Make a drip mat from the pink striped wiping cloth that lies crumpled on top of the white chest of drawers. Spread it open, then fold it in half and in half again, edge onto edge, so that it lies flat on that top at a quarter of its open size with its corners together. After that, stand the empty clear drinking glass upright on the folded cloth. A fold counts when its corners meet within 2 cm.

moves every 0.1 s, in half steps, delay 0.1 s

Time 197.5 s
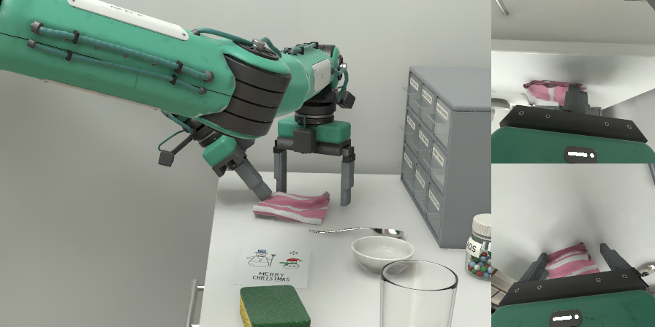C517 R533611570502600498586497449105e502548483 L515611571564577499512491599000e399534601

R507470479492500487500
R506480468492500487500e512484483
R503488476495500491500
hold
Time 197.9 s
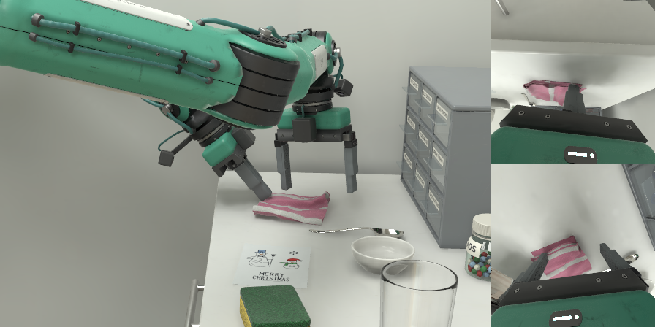C517 R535606565511599493585487450105e504545480 L515611571564577499512491599000e399534601

R498500500
hold
hold
hold
R503500506502500502500 L498504500490496503500
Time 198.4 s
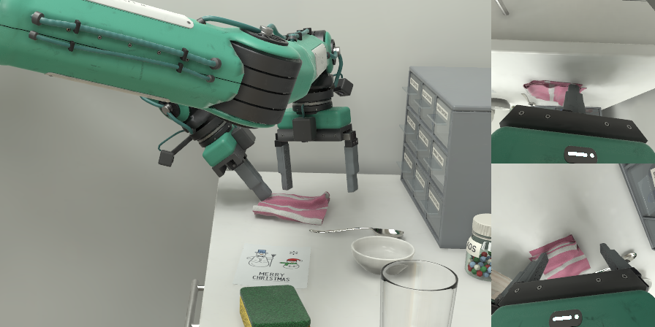C517 R535606565512599493585486450105e505544479 L515611571564577499512491599000e399534601

R508502515503500506500 L498504500479492503500
R511508524505500509500 L498504502475490503500
R511512524507500511500 L498502502473488503500
R506516517507500509500 L498502502471486502500
